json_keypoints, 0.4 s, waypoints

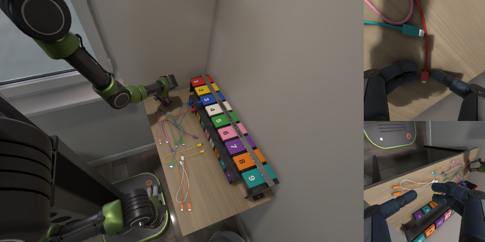R 230 -157 172, 24 53 -81, -1 84 55, 25, tips 0 -21 130, 12 21 131, -12 21 131. L 406 461 -1, 0 1 -100, -60 80 1, 24, tips 0 21 128, 12 -20 130, -12 -21 130. Base. Camera 258 -328 910, 20 54 -82, 94 -33 1
{"right": {"points": [200.9, -221.0, 270.0, 229.9, -176.1, 160.2, 229.7, -138.5, 184.7], "thumb": [0.0, -21.4, 129.7], "index": [11.5, 20.6, 130.7], "middle": [-11.5, 20.6, 130.7]}, "left": {"points": [406.2, 460.1, 119.3, 392.4, 478.6, -0.5, 419.0, 443.6, -0.9], "thumb": [0.0, 20.8, 128.2], "index": [11.5, -20.0, 130.3], "middle": [-11.5, -20.5, 130.2]}, "base": [0.0, 0.0, 0.000]}

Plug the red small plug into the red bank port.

{"right": {"points": [201.6, -220.6, 270.1, 230.6, -175.7, 160.4, 230.3, -138.2, 184.7], "thumb": [0.0, -21.3, 129.6], "index": [11.5, 20.7, 130.6], "middle": [-11.5, 20.6, 130.6]}, "left": {"points": [406.0, 460.4, 115.9, 395.8, 473.4, -4.0, 415.1, 447.9, -4.2], "thumb": [0.0, 16.4, 129.2], "index": [11.5, -11.5, 130.3], "middle": [-11.5, -13.7, 130.2]}, "base": [0.1, -0.1, 0.000]}
